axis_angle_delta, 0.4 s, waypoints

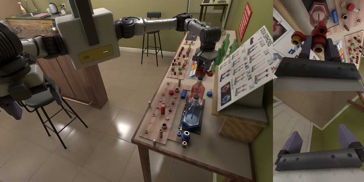R 567 -253 485, 0 0 -100, 0 100 0, 94. L 462 491 289, 0 0 -100, -100 -8 0, 34. Base. Camera 957 -108 751, -71 27 -65, 43 89 -10

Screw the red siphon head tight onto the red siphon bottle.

right position: 0.0 0.0 0.0
left position: 0.0 -0.1 -1.6; rotation: 0.00 0.00 1.00 7.5; gripper: 3.0
base: 0.0 0.0 0.0
